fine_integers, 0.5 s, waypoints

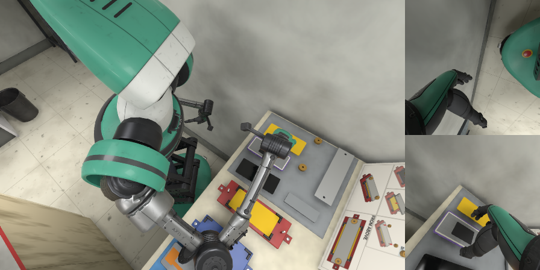R 463 13 919, 1 0 -100, 53 85 1, 82, tips 15 -1 124, 24 95 125, 6 95 125, -10 40 66, -21 39 60. L 96 308 605, -80 -2 -60, -51 -51 69, 96, tips 15 12 123, 21 -106 124, 4 -106 125, -13 -107 122, -28 -104 102. Base. Camera 275 -340 1574, -10 50 -86, 99 13 -4
46272,1259,91864,8699,30133,94,8165,1524,-134,12423,2364,9549,12531,609,9513,12495,-992,4004,6567,-2141,3874,5951,9623,30805,60477,21431,-12136,-10584,9600,1507,1198,12309,2107,-10566,12423,399,-10619,12530,-1253,-10690,12154,-2812,-10438,10221,0,0,0

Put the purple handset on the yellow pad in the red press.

46098,1476,88186,8583,30177,77,8264,1523,-199,12423,2361,9566,12528,606,9579,12493,-993,4003,6574,-2118,3877,5960,9630,30797,60477,21430,-12135,-10586,9600,1502,1197,12309,2112,-10565,12424,398,-10618,12530,-1256,-10691,12154,-2814,-10437,10222,18,14,1
